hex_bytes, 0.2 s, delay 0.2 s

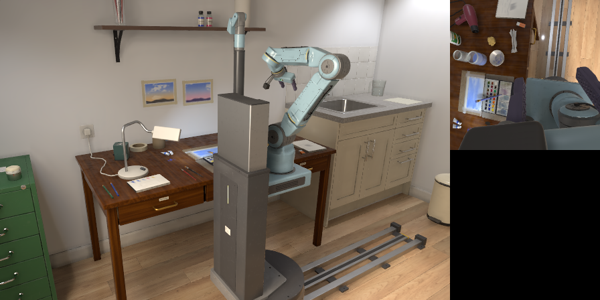R 298 254 1734, 40 76 52, 73 8 -68, 62. Base. Camera 731, 0 33 94, 100 -1 0

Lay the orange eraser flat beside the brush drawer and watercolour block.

8DF779A676057FE68F45B800800800
